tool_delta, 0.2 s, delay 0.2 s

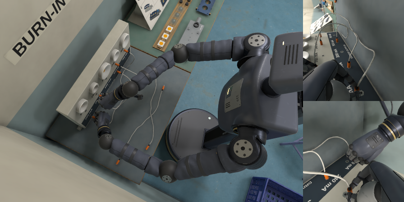R -200 941 346, -62 57 54, -40 36 -84, 1, tips 15 35 124, 16 57 126, 7 45 65, -10 42 58, -22 41 52. L -244 1031 255, -74 61 29, -43 -10 -90, 1, tips 15 -36 124, 16 -58 126, 7 -45 65, -10 -42 59, -21 -41 53. Base. Camera 1105, 6 94 33, 100 -6 0

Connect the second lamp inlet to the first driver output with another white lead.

R509503517489500514499t501508498i501492498m500500500r500500500l500500500 L509497517511500486499t501492498i501507498m500500500r500500500l500500500
